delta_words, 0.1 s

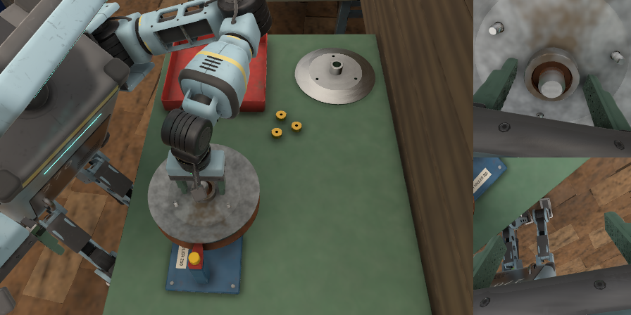R -329 527 143, 0 100 0, -49 0 -87, 110. L -116 738 405, 0 100 0, -100 0 6, 74. Base. Camera 882, -5 84 55, 100 6 0

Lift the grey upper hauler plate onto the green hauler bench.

L right 1 near 1 tipaway 0 close 40 B500500500
